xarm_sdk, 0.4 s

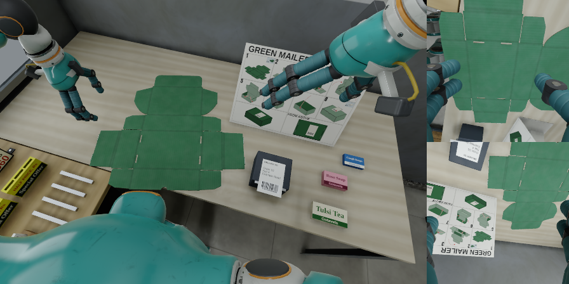R 335 -298 450, 22 19 -96, -22 97 14, 126, tips 0 -75 146, 12 74 147, -12 74 147. L 432 198 262, 2 -11 -99, 100 6 1, 80, tips 0 49 146, 12 -48 147, -12 -48 147. Base. Camera 99 -154 706, 47 3 -88, 8 -100 1
right.set_servo_cartesian([334.9, -298.1, 449.5, 171.4, 14.5, -169.5])
right.set_gripper_position(850)
right.move_thumb(0.0, -74.9, 145.6)
right.move_index(11.5, 73.6, 146.7)
right.move_middle(-11.5, 73.6, 146.7)
left.set_servo_cartesian([431.9, 197.9, 261.8, 179.4, 6.1, 93.3])
left.set_gripper_position(537)
left.move_thumb(0.0, 49.1, 145.5)
left.move_index(11.5, -47.6, 146.7)
left.move_middle(-11.5, -47.6, 146.7)
base.move(0.0, 0.0, 0.0)

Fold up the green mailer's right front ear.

right.set_servo_cartesian([358.5, -329.0, 435.6, 169.6, 23.6, -157.1])
left.set_servo_cartesian([431.7, 197.9, 262.0, 179.4, 6.1, 93.3])
left.set_gripper_position(538)
left.move_thumb(0.0, 48.8, 145.2)
left.move_index(11.5, -47.6, 146.5)
left.move_middle(-11.5, -47.6, 146.5)
base.move(-0.1, -0.1, 0.0)
